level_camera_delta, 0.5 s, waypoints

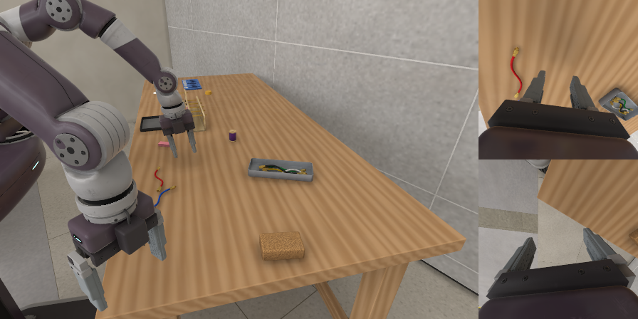R -165 352 286, 0 100 0, 58 0 81, 94. L -177 411 798, 12 99 2, 94 -12 31, 50. Camera 480, 0 49 87, 100 1 0

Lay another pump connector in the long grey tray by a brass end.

R500500500 L410521506500550515500
